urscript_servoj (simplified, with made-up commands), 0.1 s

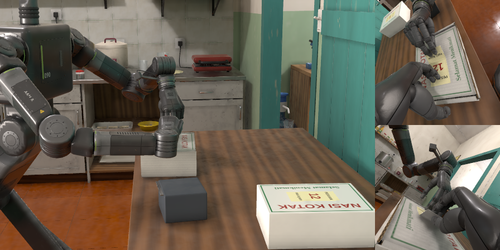R joints 48 18 -50 59 134 -75 -94, 466 28 107, -18 77 -62, -13 60 79, 0, tips 15 41 123, 23 51 124, 6 53 125, -10 43 56, -22 42 51. L joints 43 37 -40 111 60 -88 -3, 427 139 109, -11 14 -98, -57 80 18, 65, tips 15 -7 124, 24 -86 125, 6 -87 125, -10 -40 66, -21 -39 60. Torso joints 314. Base. Camera 973 -1507 543, -27 93 -24, 96 27 -1
right: servoj([0.8378, 0.3154, -0.8811, 1.0321, 2.3437, -1.3015, -1.6458])
right: rq_move(255)
right: set_thumb([0.015, 0.041, 0.123])
right: set_index([0.023, 0.051, 0.124])
right: set_middle([0.006, 0.053, 0.125])
right: set_ring([-0.010, 0.043, 0.056])
right: set_little([-0.022, 0.042, 0.051])
left: servoj([0.7523, 0.6380, -0.7019, 1.9444, 1.0461, -1.5421, -0.0558])
left: rq_move(82)
left: set_thumb([0.015, -0.007, 0.124])
left: set_index([0.024, -0.086, 0.125])
left: set_middle([0.006, -0.087, 0.125])
left: set_ring([-0.010, -0.040, 0.066])
left: set_little([-0.021, -0.039, 0.060])
set_torso([0.314])
set_base([0.000, 0.000, 0.0000])

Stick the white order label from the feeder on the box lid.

right: set_thumb([0.016, 0.055, 0.119])
right: set_index([0.021, 0.043, 0.121])
right: set_middle([0.006, 0.046, 0.122])
right: set_ring([-0.011, 0.043, 0.056])
right: set_little([-0.021, 0.041, 0.051])
left: servoj([0.7421, 0.6288, -0.7130, 1.9294, 1.0274, -1.5220, -0.0626])
left: set_thumb([0.015, -0.007, 0.125])
left: set_index([0.024, -0.087, 0.125])
left: set_middle([0.007, -0.087, 0.125])
left: set_ring([-0.011, -0.040, 0.066])
set_base([0.000, 0.000, -0.0001])
